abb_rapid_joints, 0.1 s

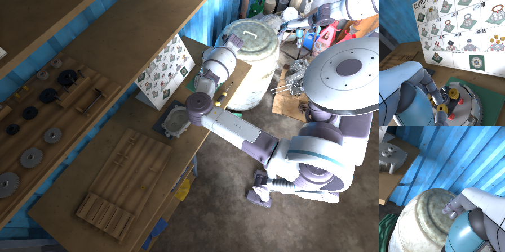R joints 62 140 -78 133 66 -11 48, 299 -654 151, 0 0 -100, 94 -35 0, 119, tips 21 -14 152, 30 130 154, 6 130 155. L joints 110 -6 -93 86 59 -116 136, 647 -245 99, 0 1 -100, -66 -75 -1, 5, tips 24 -39 134, 26 -75 136, 9 -54 92. Torso joints 447. Base. Camera 324 556 1185, 23 -37 -90, -89 -44 -5
T_ROB_R: MoveAbsJ [62.2,139.7,-78.3,132.6,65.9,-11.0,48.1], vmax, fine, tool0;
T_ROB_R: g_MoveTo 119.0;
T_ROB_R: Set_thumb [21.3,-13.6,151.9];
T_ROB_R: Set_index [29.9,129.6,153.6];
T_ROB_R: Set_middle [5.8,130.3,154.5];
T_ROB_L: MoveAbsJ [110.3,-6.4,-93.3,85.9,59.2,-115.7,135.9], vmax, fine, tool0;
T_ROB_L: g_MoveTo 4.6;
T_ROB_L: Set_thumb [23.8,-39.4,134.0];
T_ROB_L: Set_index [26.5,-74.8,136.5];
T_ROB_L: Set_middle [8.7,-54.0,92.3];
Set_torso [446.9];
Set_base [0.0,0.0,0.0];

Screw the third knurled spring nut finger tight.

T_ROB_R: MoveAbsJ [62.2,139.7,-78.3,132.6,65.9,-11.0,48.0], vmax, fine, tool0;
T_ROB_R: Set_thumb [21.2,-13.5,151.9];
T_ROB_L: MoveAbsJ [110.3,-6.4,-93.4,85.9,59.1,-115.5,135.8], vmax, fine, tool0;
T_ROB_L: g_MoveTo 0.0;
T_ROB_L: Set_thumb [24.8,-44.1,131.9];
T_ROB_L: Set_index [27.3,-72.9,134.1];
T_ROB_L: Set_middle [8.7,-54.0,89.3];
